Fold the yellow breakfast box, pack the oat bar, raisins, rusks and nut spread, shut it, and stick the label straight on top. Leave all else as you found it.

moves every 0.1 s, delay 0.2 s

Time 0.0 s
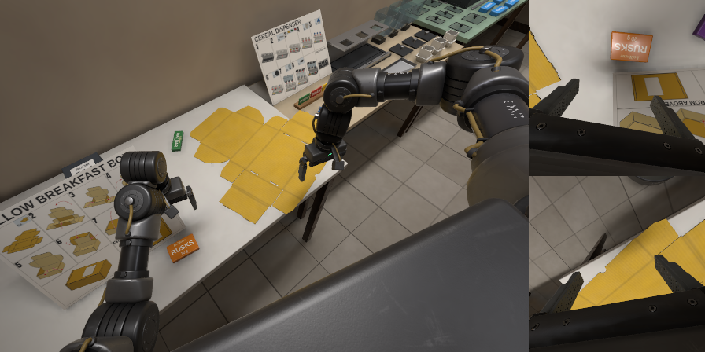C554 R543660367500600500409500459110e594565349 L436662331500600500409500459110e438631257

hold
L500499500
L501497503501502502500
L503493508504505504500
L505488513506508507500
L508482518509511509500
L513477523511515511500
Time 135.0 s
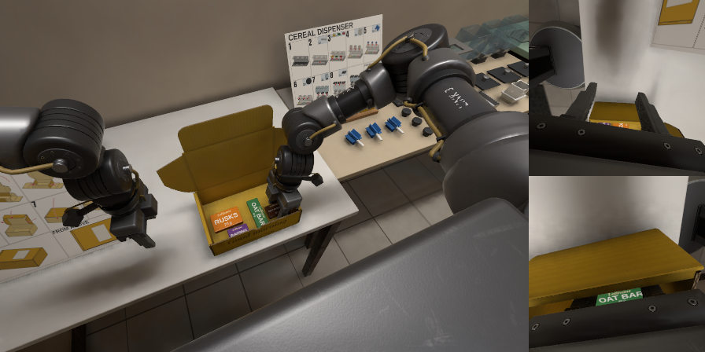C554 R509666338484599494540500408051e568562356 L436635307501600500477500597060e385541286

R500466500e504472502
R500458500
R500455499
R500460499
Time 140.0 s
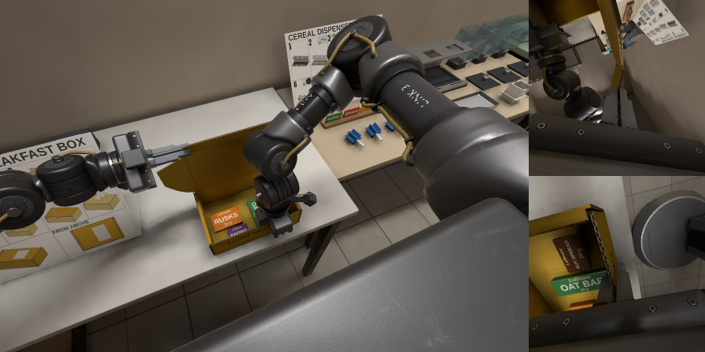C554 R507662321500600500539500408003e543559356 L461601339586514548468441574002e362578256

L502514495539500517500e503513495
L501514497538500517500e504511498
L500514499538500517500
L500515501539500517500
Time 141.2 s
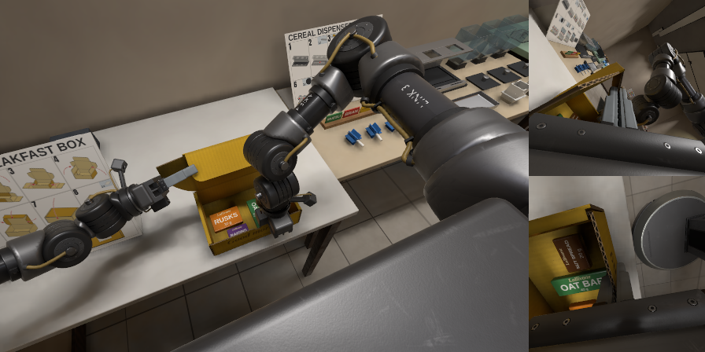C554 R507663321500600501539501408003e544559356 L461615338586487550528430434002e369593256

L499502502505500503500
hold
hold
L500499499492500497500
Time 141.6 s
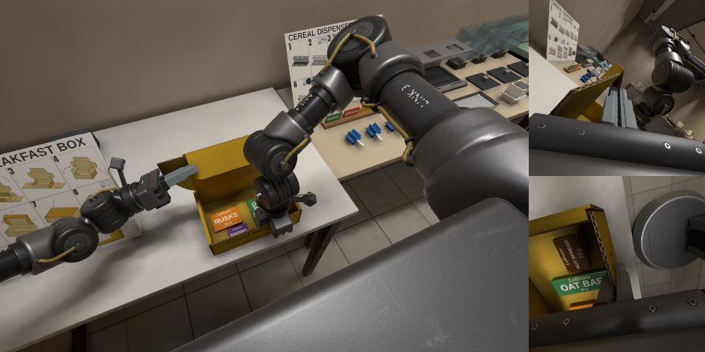C554 R507663321500600501539501408003e543559356 L460617340587485547534450421002e371593258

L501496497483500493500
L502492494472500488500
L503489492465501484500
L503487491459501481500
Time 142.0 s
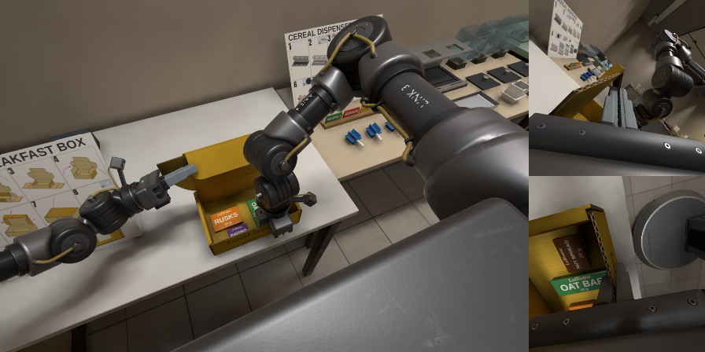C554 R507663321500600501539501408003e543559355 L460616339586487549533440427002e370593257

L503486492457501480500e490491492
L502486494458501481500e491488496
L502487497461501483500e492486499
L501489499468501487500
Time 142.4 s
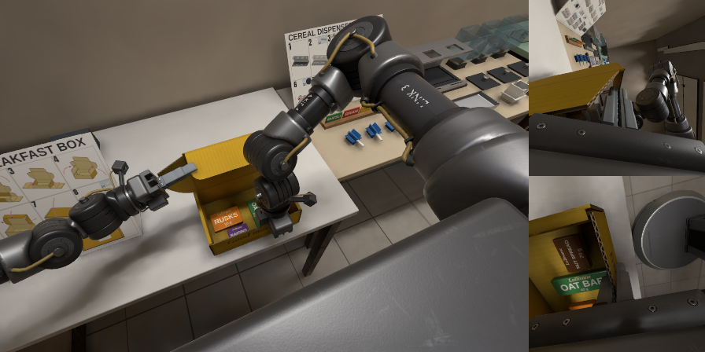C554 R507663321500600501540501408003e544559355 L462612336584494555514406469002e366591252

L500492499476501490538
L500496500487500494500
L500499499495500498500
hold
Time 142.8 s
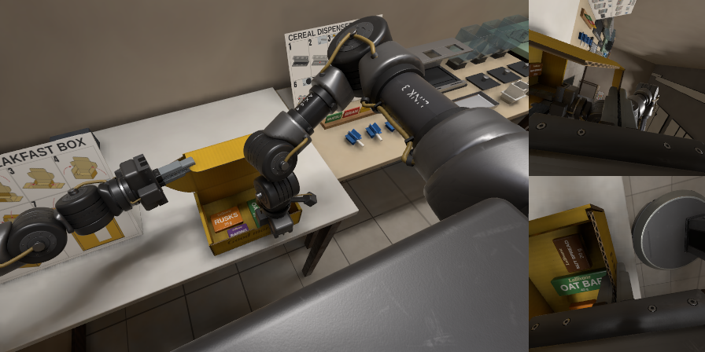C554 R507663321500600501539500408003e543559356 L462607336584503555493401515002e363586252

hold
hold
L498500500
L488499496497500499500
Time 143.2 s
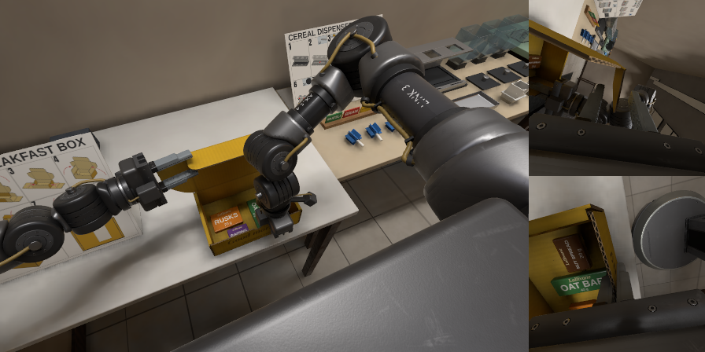C554 R507663321500600500540500408003e544559355 L462607335584504555492402519040e363586252

L477497491494501498460
L467496489492503503500
L464495490494507512500
L469495497499512527500
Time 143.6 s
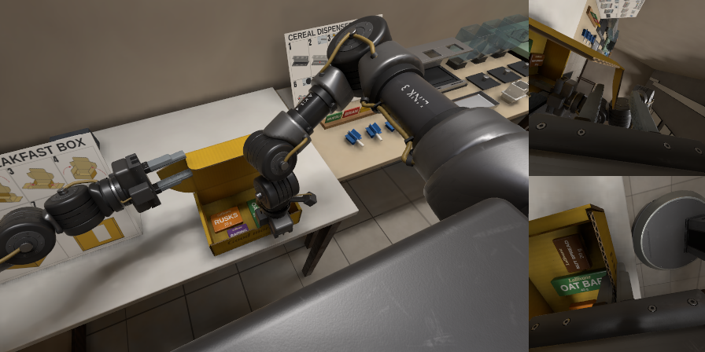C554 R507663320500600500540500408003e543559355 L458606334584505554491403523039e361584248

L477497504505518539500e496427526
L482498509510522545500
L483498511512526545500
L486500512516532538500
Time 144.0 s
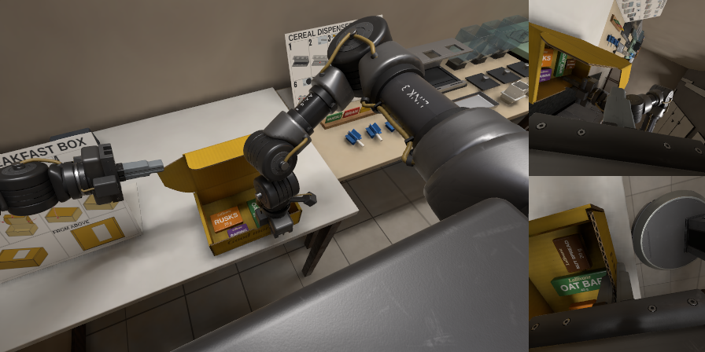C554 R507663321500600500539500408003e544559356 L446605332585533542525406524000e355564250

L490502513519539530500
L495506513520543523500
L496505515520545521500e545460541
L496506515520545520500e550461539
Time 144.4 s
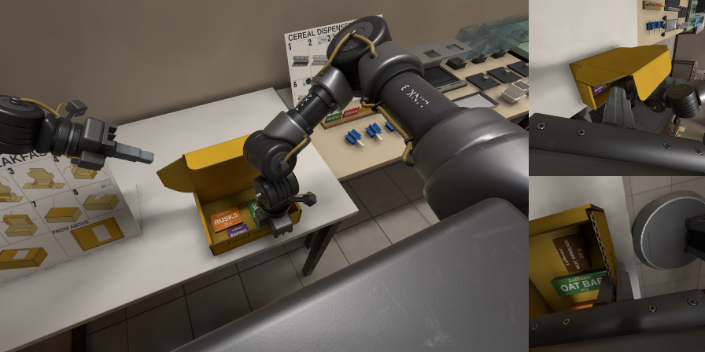C554 R507663321500600500540500408003e543559356 L439605336571568520571431484000e364540266

L496507515519544519500e551465534
L497518513516537516500e545481529
L500531511513529512500e534501524
L503545506507516507500e519523519
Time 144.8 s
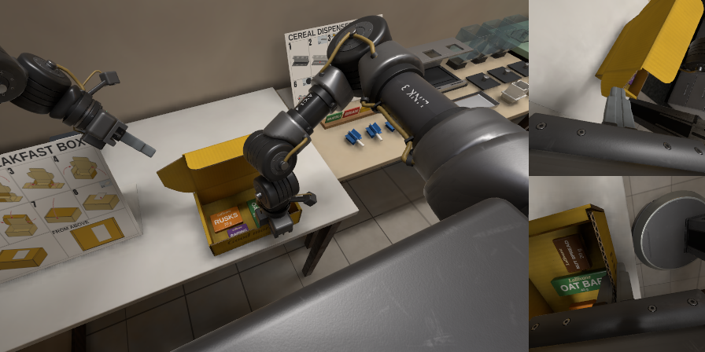C554 R507663320500600500540500408003e543559355 L438607342556583501557462427000e382525281

L505551503503506503500
L506546501
L505536500
L503520500
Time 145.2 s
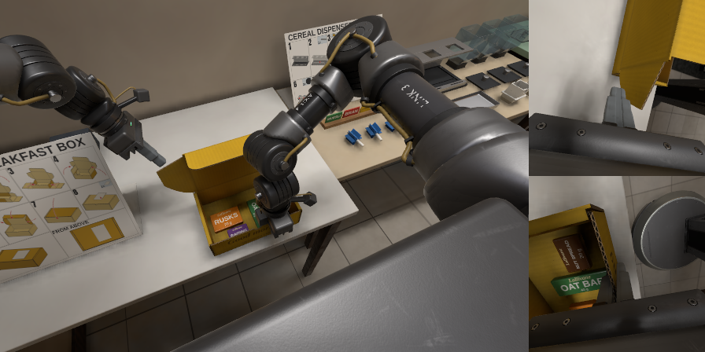C554 R507662320500600500540500408003e543559355 L439623345545589497539477411000e392531289

L502508499
hold
hold
hold
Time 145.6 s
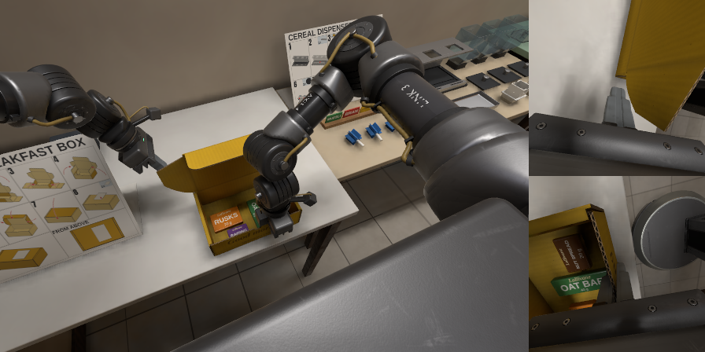C554 R507663321500600500540500408003e543559355 L440633345545589497539478411000e393538291

hold
L501500489503497500500
L503500477507493500500e467499479
L505500470512489500500
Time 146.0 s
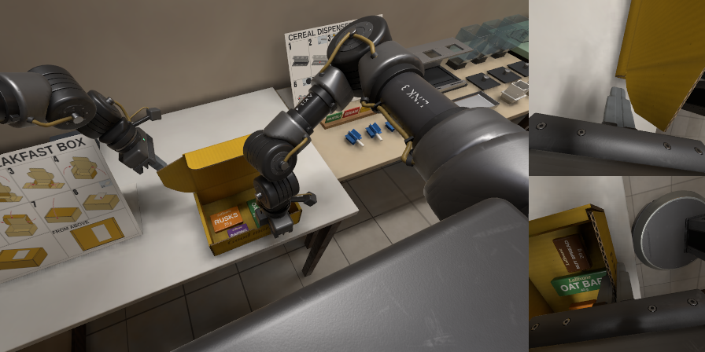C554 R507662320500600500540500408003e543559355 L440633345545589498539478411000e393538291

L509499469516486500500
L518499473517481497500
L527499479517478493500
L534500488517476489500
